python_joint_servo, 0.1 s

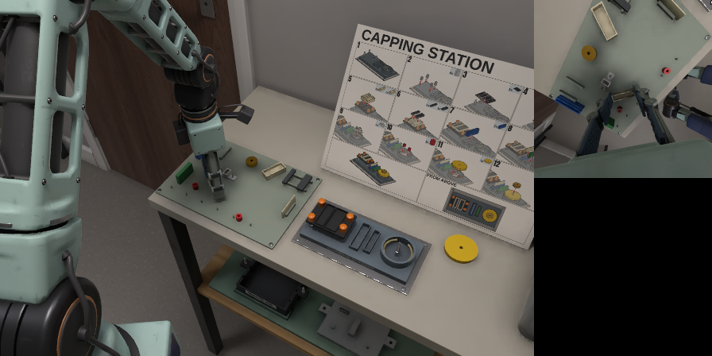R joints 13 38 -5 109 6 33 52, 477 -132 29, 0 1 -100, -96 -28 0, 47. Torso joints 334. Base. Camera -205 -255 775, 67 1 -74, -5 -100 -6
arm.servo_j([0.221, 0.667, -0.086, 1.909, 0.110, 0.570, 0.910])
arm.gripper.move(0.047)
torso.move(0.334)
base.move(0.000, 0.000, 0.000)

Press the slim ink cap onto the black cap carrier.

arm.servo_j([0.234, 0.614, -0.083, 1.914, 0.093, 0.616, 0.941])
arm.gripper.move(0.037)
